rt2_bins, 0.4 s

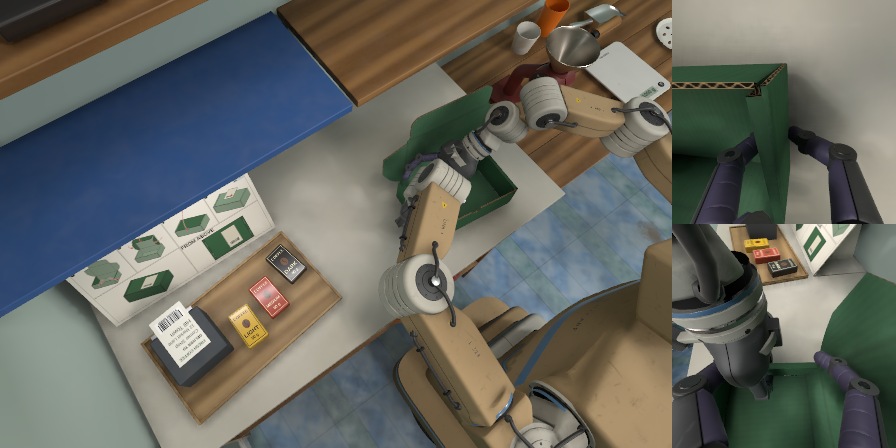R 513 75 969, 14 70 -70, 98 -20 0, 84, tips 0 -58 145, 0 43 147. L 489 80 873, 10 -17 -98, 11 98 -16, 4, tips 0 11 144, 0 -9 145. Base. Camera 249 485 1874, 31 -22 -93, -57 -82 0

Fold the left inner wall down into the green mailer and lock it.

0 123 67 143 82 104 157 130 128 136 127 128 127 127 145 142 128 128 128 120 255 128 125 127 128 131 126 128 128 128
